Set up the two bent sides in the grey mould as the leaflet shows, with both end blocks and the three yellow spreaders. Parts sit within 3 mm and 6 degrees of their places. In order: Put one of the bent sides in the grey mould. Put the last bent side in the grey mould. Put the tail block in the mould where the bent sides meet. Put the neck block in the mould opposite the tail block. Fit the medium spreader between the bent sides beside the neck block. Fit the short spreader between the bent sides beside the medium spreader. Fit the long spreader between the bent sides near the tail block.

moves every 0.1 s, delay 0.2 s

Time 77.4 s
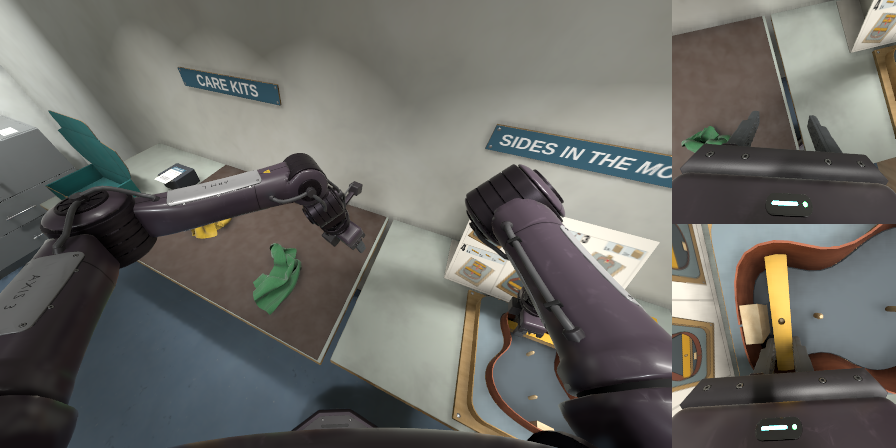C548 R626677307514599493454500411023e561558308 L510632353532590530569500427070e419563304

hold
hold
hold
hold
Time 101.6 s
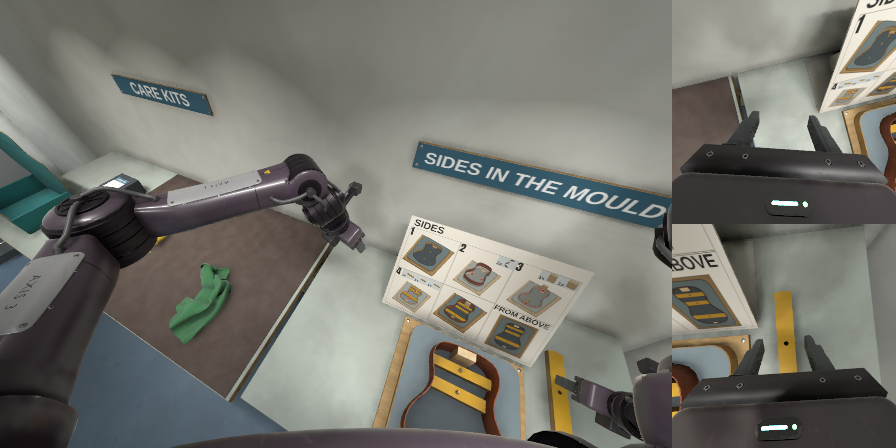C548 R636672271521589540588500453058e605551286 L510632354532590530569500427070e419563305

R499523499
R499518498
R499513498
R499509499
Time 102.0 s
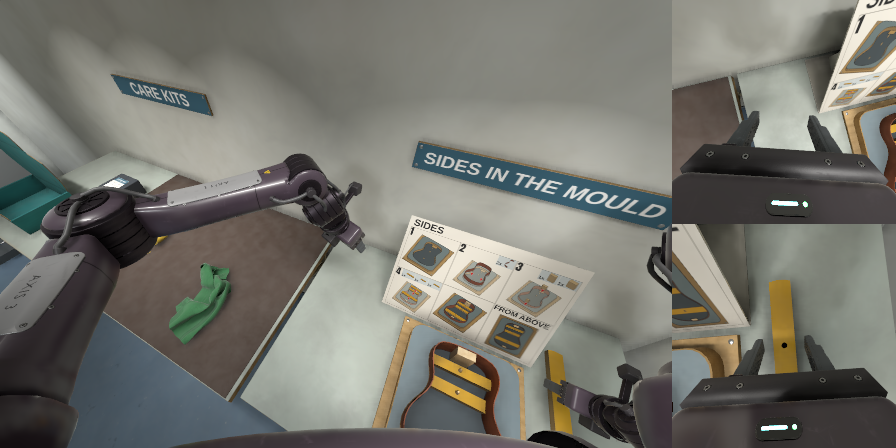C548 R636683271521589540588500453058e608558283 L509632354532590530569500427070e419563305

R499505500
R499501499
hold
R499498499500500500460
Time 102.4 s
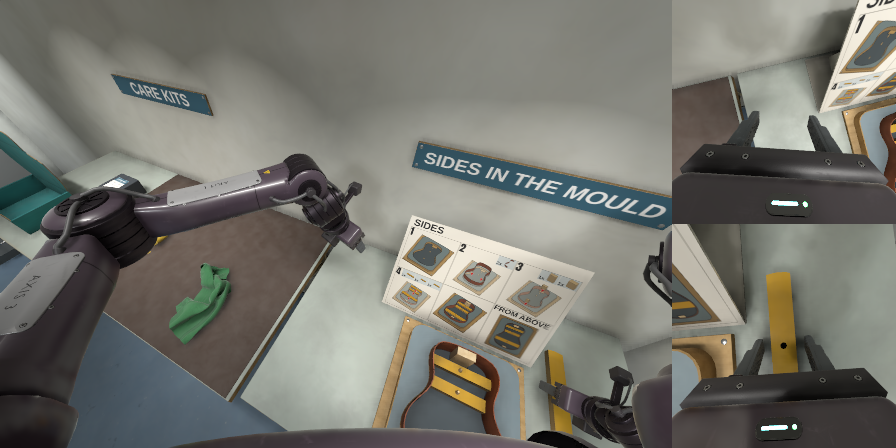C548 R636686271521589540588500453058e608560282 L509632354532590530569500427070e419563305

R499499499500500500460
R499499499500500500460
hold
R499499499500500500460
R499499499500500500463
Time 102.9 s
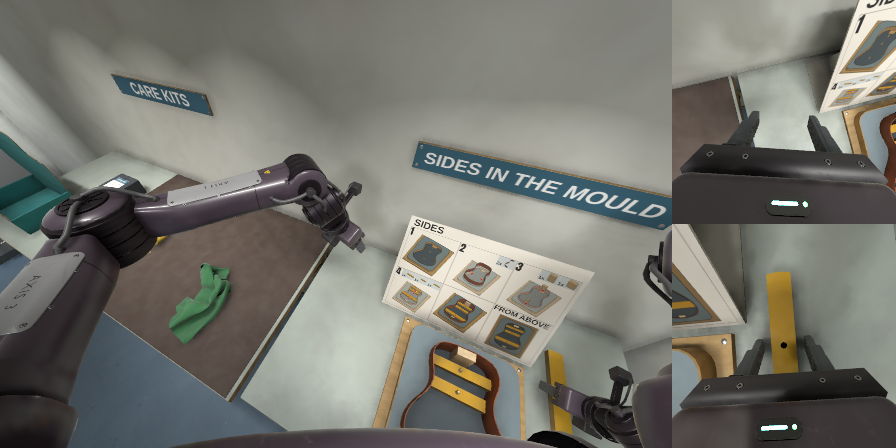C548 R637686271521589540588500453044e608560282 L510632354532590530569500427070e419563305

hold
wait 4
R499486499
R499471499
R499462499
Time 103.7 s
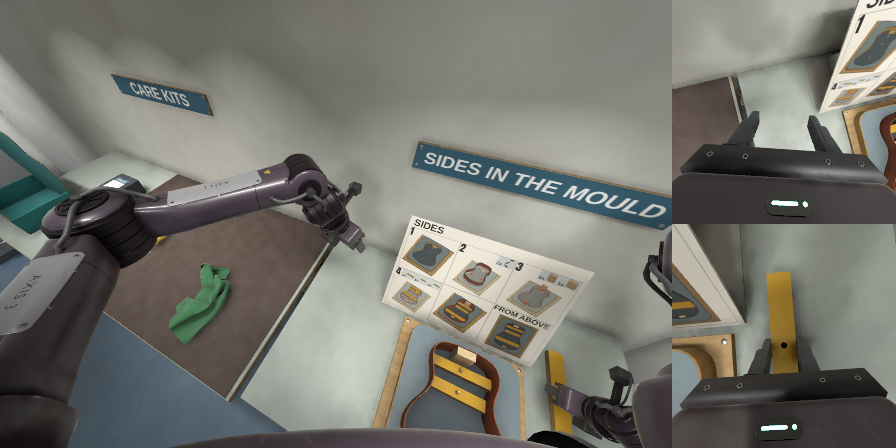C548 R636685271521589540588500453033e608558283 L510632354532590530569500427070e419563305

R498459498501499499500
R494464493501496500500
R488473486500491500500
R482481477500486500500e509498491
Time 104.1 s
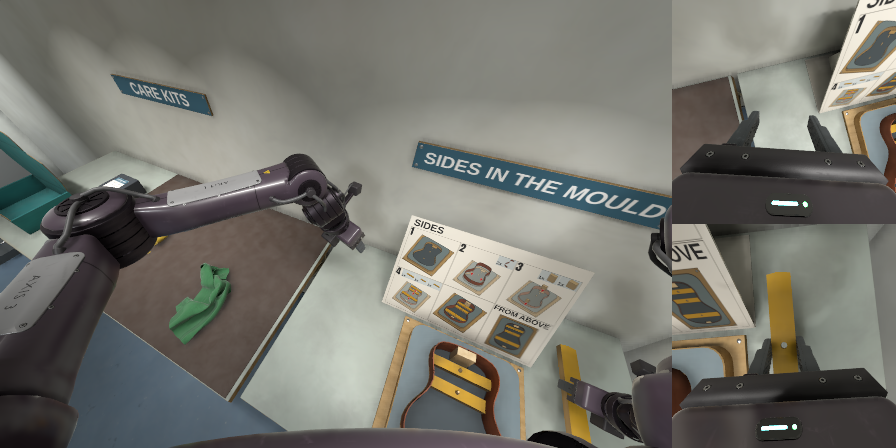C548 R636669271521589540589500454033e604549287 L509632354532590530569500427070e419563305

R476487470500483500500e521495478
R473490468501482500500e525494472
R471492470501481500500e523494471
R470494472500480500500e519493473
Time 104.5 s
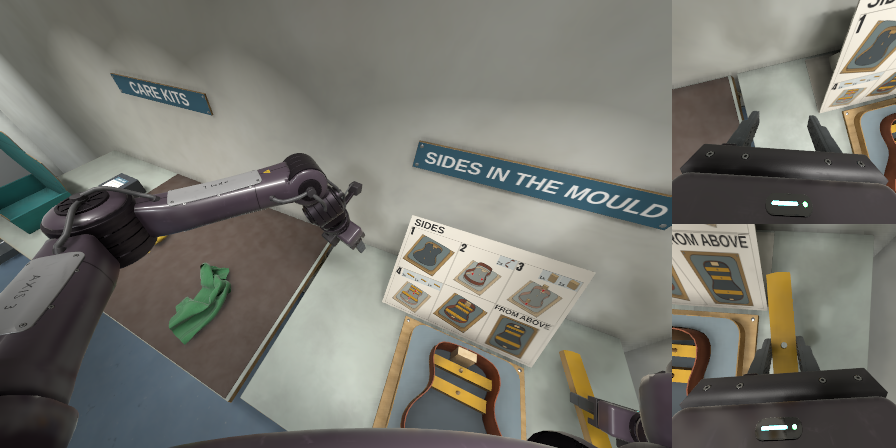C548 R627661261512589543597499474033e611547279 L510632353532590530569500427070e419563305

R470495474500481500500e516494474
R470496477500481500500e513494476
R469497479500481500500e510494480
R468497481500481500500e507495485
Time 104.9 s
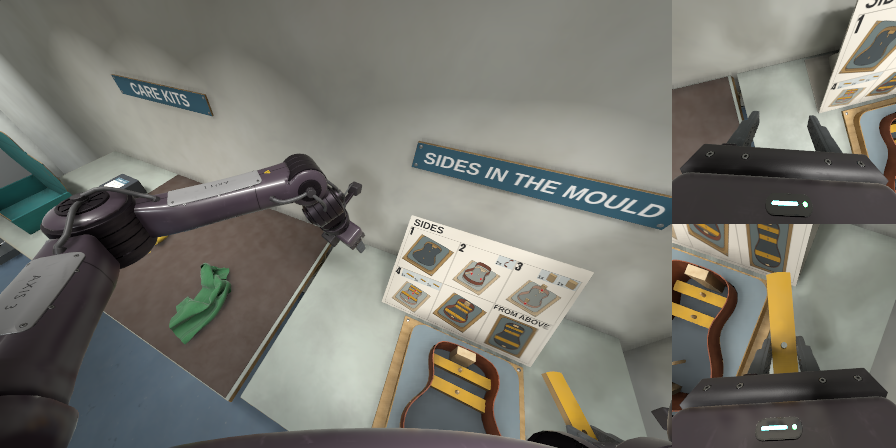C548 R614659250500589545600499502033e618545267 L509632354532590530569500427070e419563305

R467498483500481500500
R466498487500481500500
R466498491499481500500
R465499495499481500500
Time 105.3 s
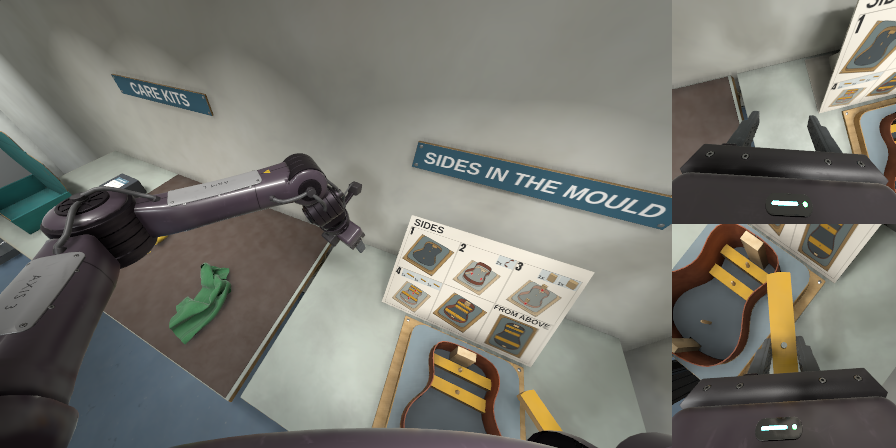C548 R600658243487589543595499531033e620545262 L510632354532590530569500427070e419563305

R464499497500481500500
R463500499500481501500
R462500502500481501500
R461500505500481500500
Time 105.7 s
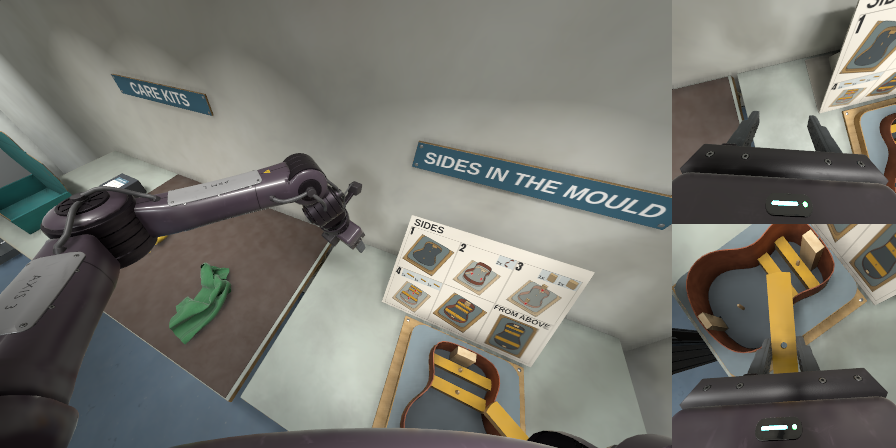C548 R585658241475589537582499557033e619545265 L510632354532590530569500427070e419563305

R461501507500481500500
R464503508500482500500
R467504507500484500500
R472505506500487500500
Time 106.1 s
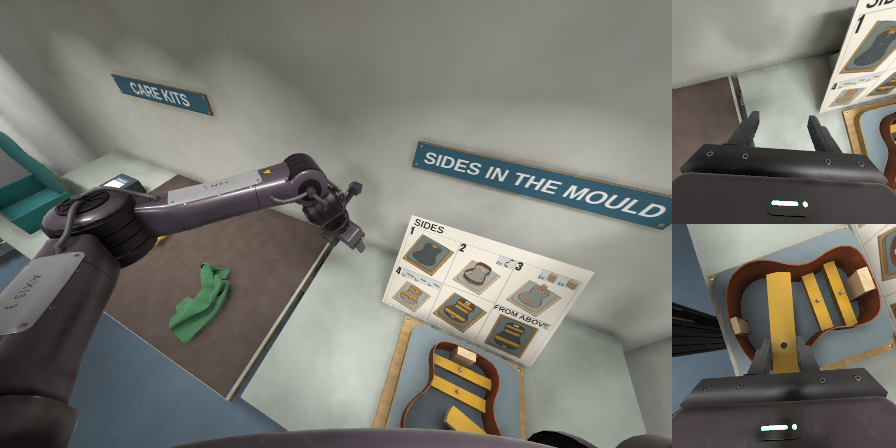C548 R568659245465589528562499578033e616544271 L510632354532590530569500427070e419563305

R478507505500490500500
R487510503500494500500
R495511500
R499506499
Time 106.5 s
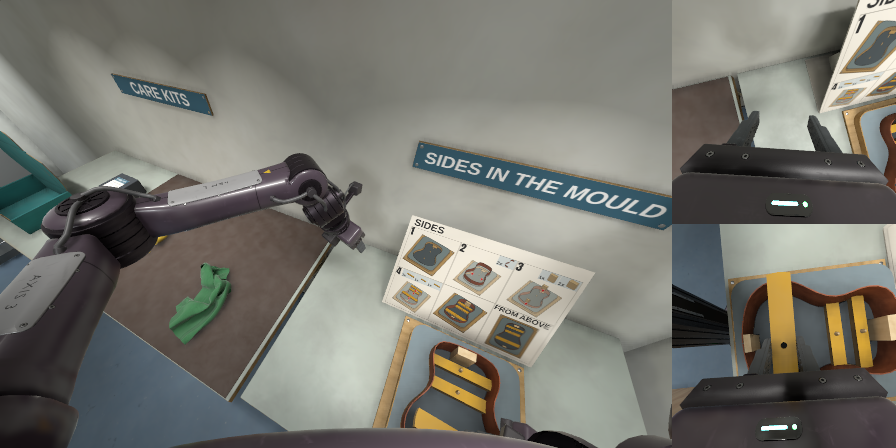C548 R558662248461589522547499588033e615546272 L510632354532590530569500427070e419563305

R500501499
hold
hold
R499501499
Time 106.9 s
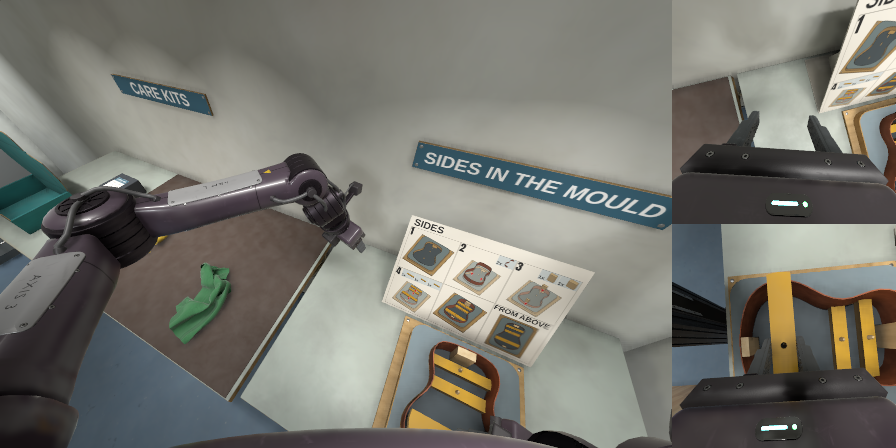C548 R557665248460589521546500589033e616547272 L510632354532590530569500427070e419563305

R499503500499500500500
R499504499
R499506499
R499508499e509501485
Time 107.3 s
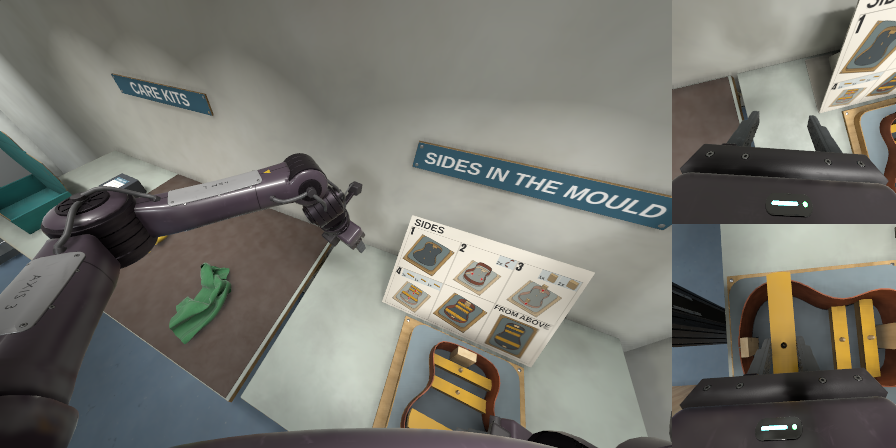C548 R557666249460590521546500589033e616547272 L510632354532590530569500427070e419563305

R500510498e514501473
R499512498e516502467
R499513498500500499500e515503465
R499512499e512504468
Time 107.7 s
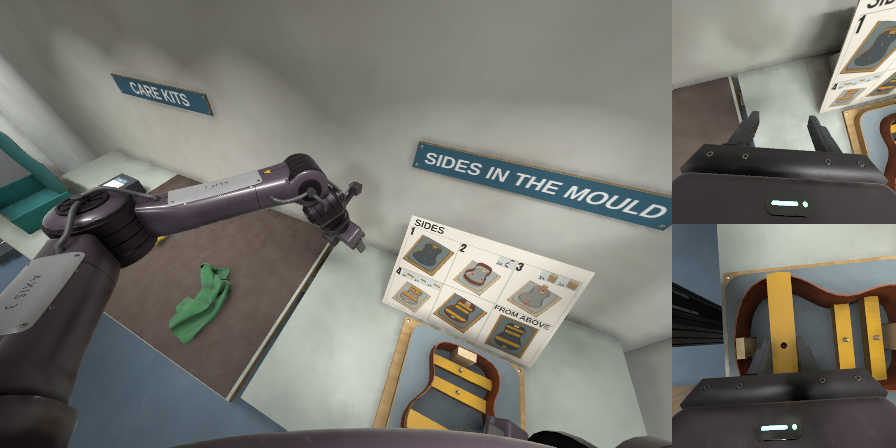C548 R557670248460590520547500589033e622549260 L510632354532590530569500427070e419563305

R499512499e508508473
R499512500e506509476
R499512499e505509477
R500510499e504509481
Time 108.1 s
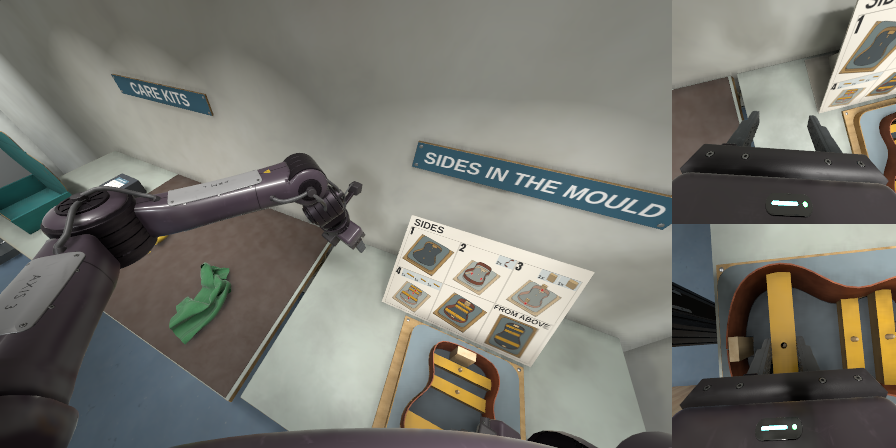C548 R557676248461590520547500589033e626552247 L510632354532590530569500427070e419563305

R500508499e502507485
R499504499
hold
hold
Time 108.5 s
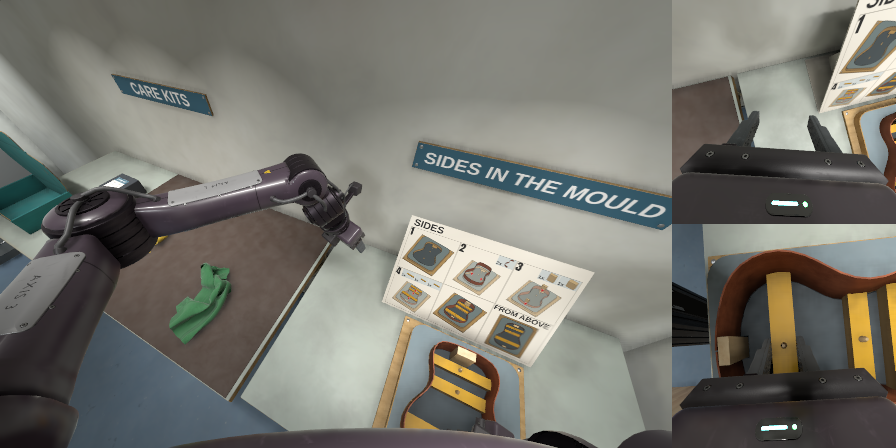C548 R557680249461590521547500589033e626556240 L510632354532590530569500427070e419563305

R499500499500500499510
R499500499500500500508
hold
hold
R499498500
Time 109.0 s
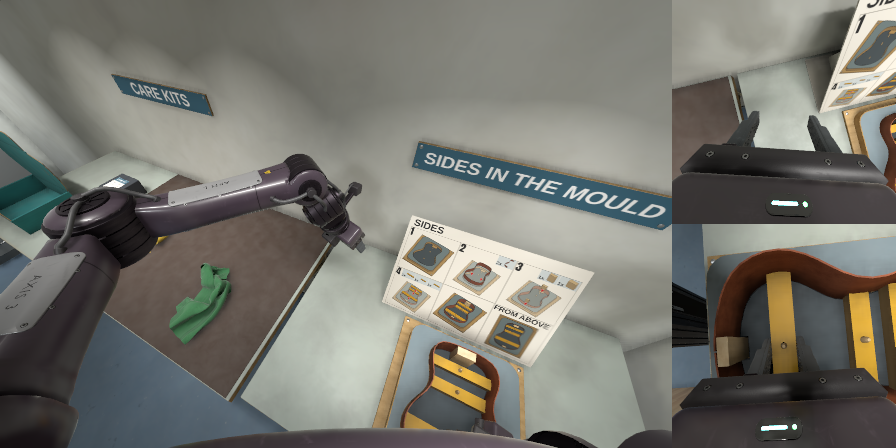C548 R557681248460589521547500589041e627556240 L510632354532590530569500427070e419563305

R499488499
R499477499e495479525
R499469499e493471526
R500466499e490468527
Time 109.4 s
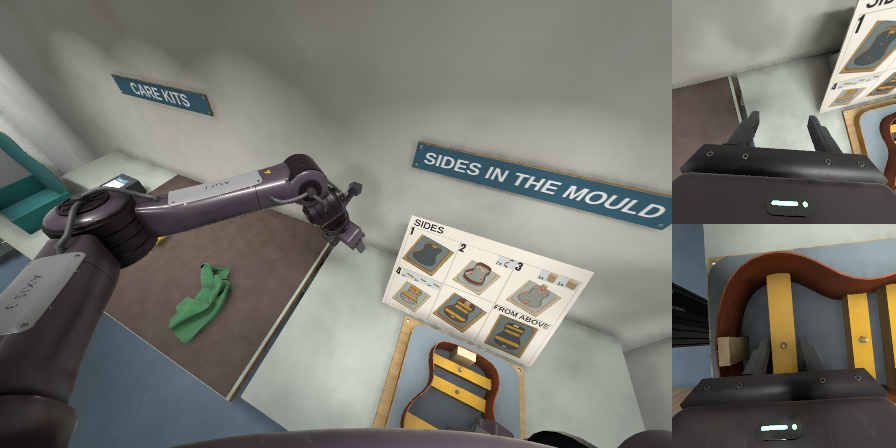C548 R557677249460590520547500589041e626551246 L510632354532590530569500427070e419563305

R504468494500503499500
R509472488500507500540
R519474480500511500540
R527475473500514500540
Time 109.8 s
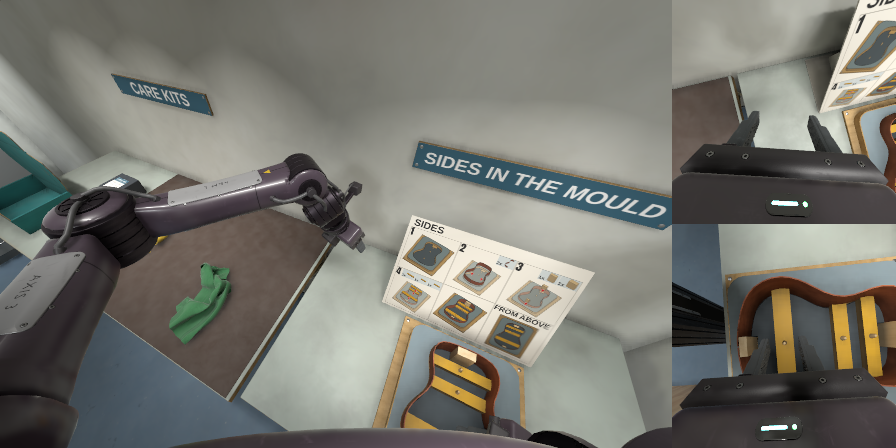C548 R559663247462590521549500587041e622539257 L510632354532590530569500427070e419563305

R530478469500515500540
R531481468501514500540
R530484470501512499540
R527488471500511499530
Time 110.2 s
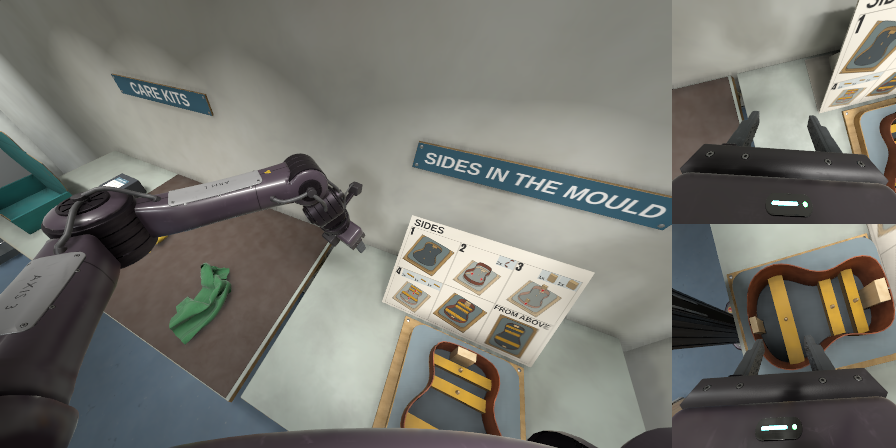C548 R570653236467590528566501575072e621538258 L510632354532590530569500427070e419563305

R522492475500509500500
R518494480500507500500
R514497485500505500500
R509499489500503500500
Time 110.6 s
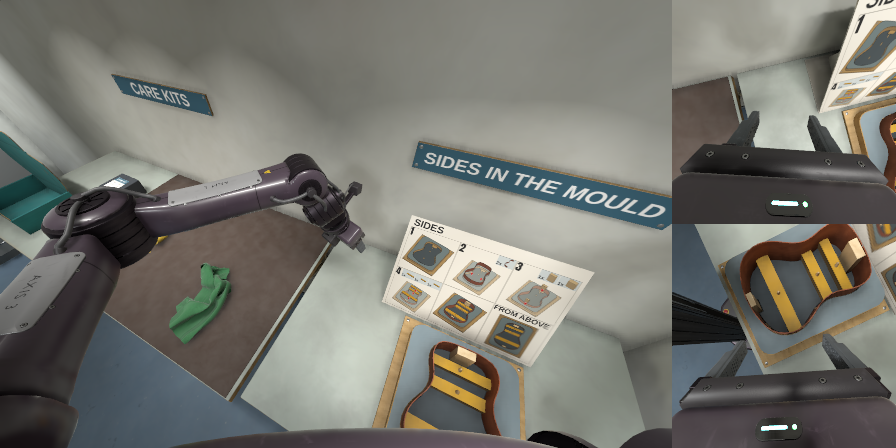C548 R582648225472590533577500564109e623541254 L510632354532590530569500427070e419563305

R504499493
hold
hold
hold
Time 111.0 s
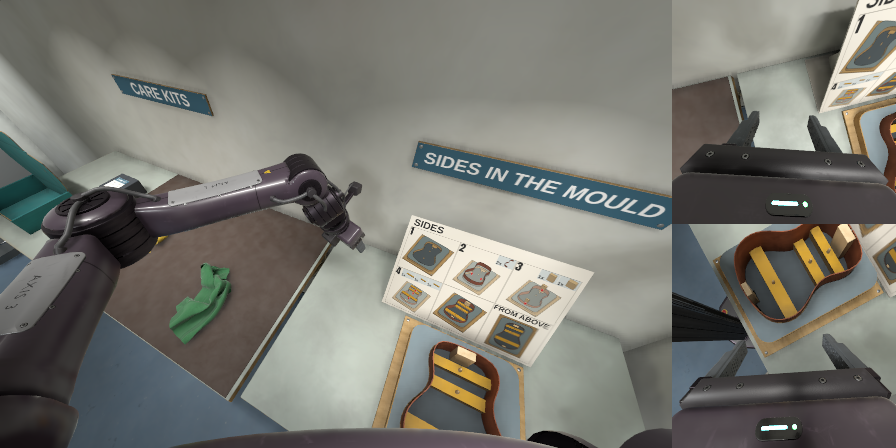C548 R585648221473590534579500561109e623543253 L510632354532590530569500427070e419563305

hold
hold
hold
hold
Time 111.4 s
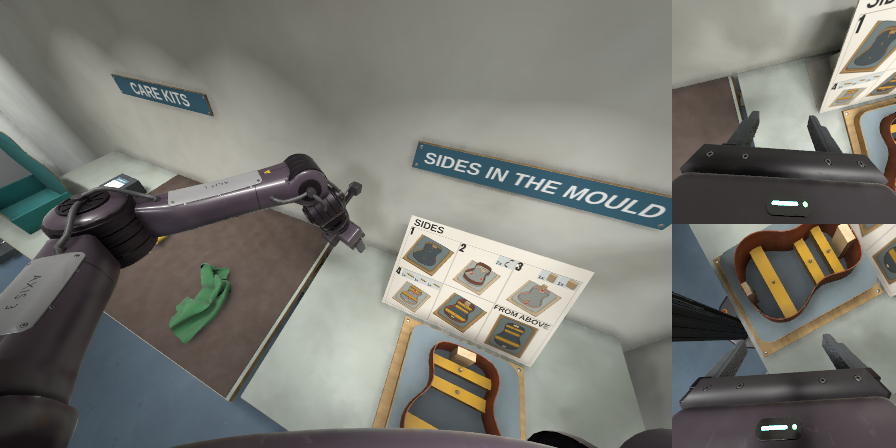C548 R585648221473590534579500562109e623543252 L510632354532590530569500427070e419563305

hold
hold
hold
hold
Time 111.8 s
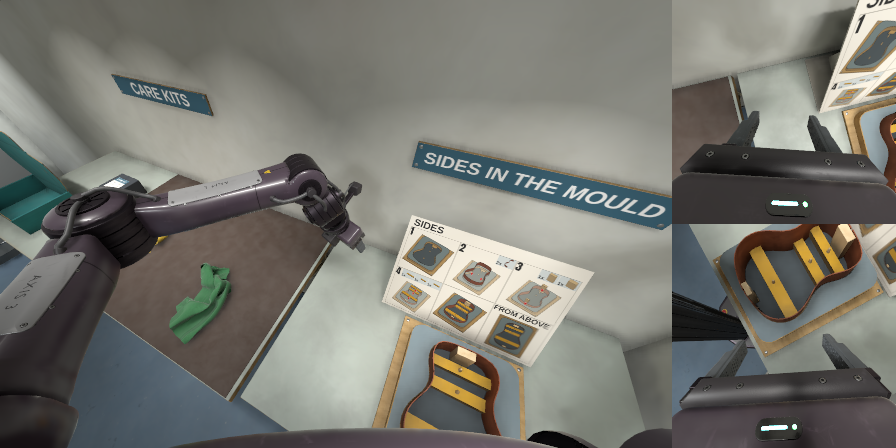C548 R585648221473590534579500562109e623543253 L510632354532590530569500427070e419563305

done
